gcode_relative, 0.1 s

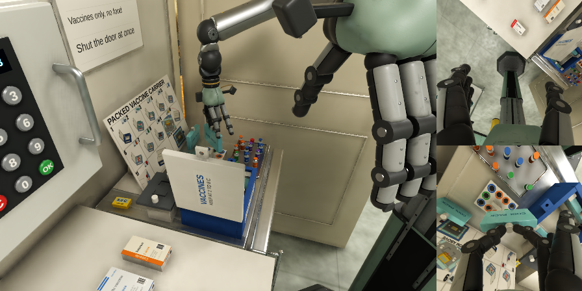R 357 -558 190, -1 9 -100, -21 97 9, 10, tips 0 -14 144, 23 89 140, 0 14 146, -23 78 145. L 407 61 526, 0 0 -100, 0 -100 0, 126, tips 0 76 145, 23 -74 147, 0 -74 147, -23 -74 147. Base. Camera 595 230 665, -26 -78 -57, -95 31 1

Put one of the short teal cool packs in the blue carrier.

T1 G91 G1 X-0.2 Y25.2 Z5.0 A0.1 B0.1 C7.4 S0.0
